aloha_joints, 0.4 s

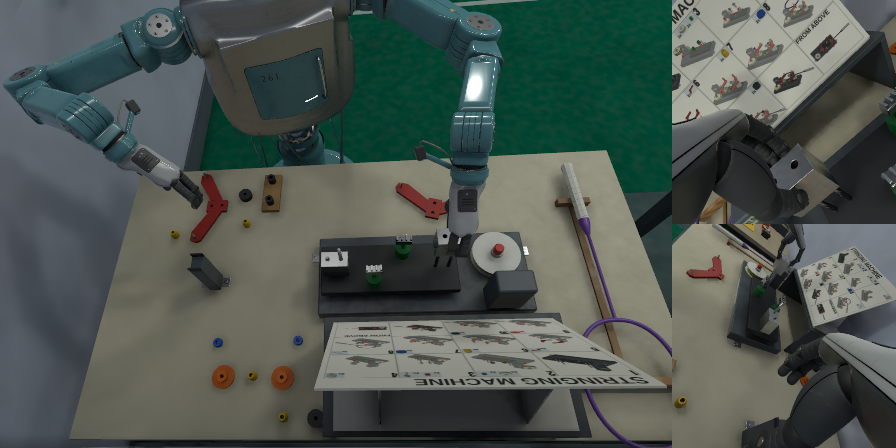R joints 74 84 -47 125 98 -68 -1, 427 -300 265, 0 0 -100, 74 68 1, 70, tips 15 4 125, 24 89 125, 7 89 125. L joints 96 33 -77 67 72 -63 18, 693 208 218, 0 -1 -100, -95 30 -1, 30, tips 15 -25 124, 23 -70 125, 6 -70 125. Torso joints 249. Base. Camera 990 -58 972, -47 6 -88, 29 95 -9
[1.673, 0.578, -1.335, 1.177, 1.252, -1.099, 0.310, 0.31, 0.015, -0.025, 0.124, 0.023, -0.070, 0.125, 0.006, -0.070, 0.125, 1.300, 1.461, -0.827, 2.184, 1.719, -1.190, -0.020, 0.73, 0.015, 0.004, 0.125, 0.024, 0.089, 0.125, 0.007, 0.089, 0.125, 0.249, 0.000, 0.000, 0.000]

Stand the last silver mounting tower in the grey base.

[1.604, 0.586, -1.382, 1.183, 1.221, -0.999, 0.333, 0.16, 0.017, -0.050, 0.116, 0.022, -0.058, 0.122, 0.006, -0.059, 0.121, 1.303, 1.462, -0.824, 2.185, 1.721, -1.193, -0.019, 0.73, 0.015, 0.004, 0.125, 0.024, 0.089, 0.125, 0.007, 0.090, 0.125, 0.248, 0.000, 0.000, 0.000]
